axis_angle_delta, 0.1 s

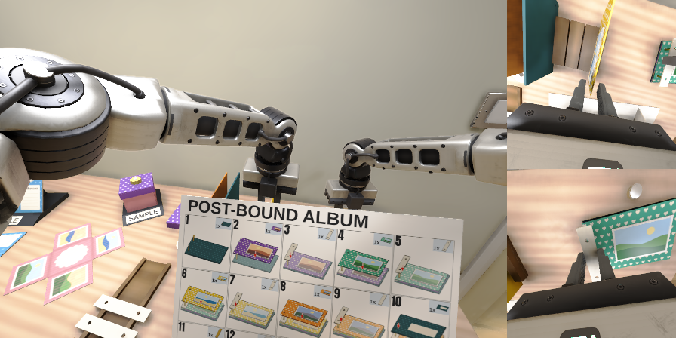R 548 -297 858, 0 0 -100, -12 -99 0, 23. L 521 -83 948, 17 -2 -98, -30 -95 -4, 22. Base. Camera 130 -9 1275, 87 -8 -49, -9 -100 0

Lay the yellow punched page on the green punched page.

right position: -0.1 -0.6 -0.3; rotation: -0.07 -0.05 -1.00 0.4; gripper: 1.9
left position: 0.4 0.0 -1.9; rotation: -1.00 0.09 0.00 0.5
base: 0.0 0.0 0.0
